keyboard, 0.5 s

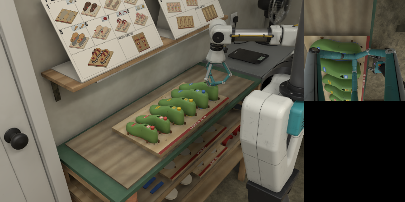R 265 698 1223, 0 100 0, 31 0 -95, 0, tips 0 -3 166, 4 4 166, -5 4 166. Base. Camera 785, -3 53 85, 100 5 0

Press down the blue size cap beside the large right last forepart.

> a6 r53 s15 i1 j1 z4 thumb 0 -20 6 index 18 11 7 middle -17 10 8
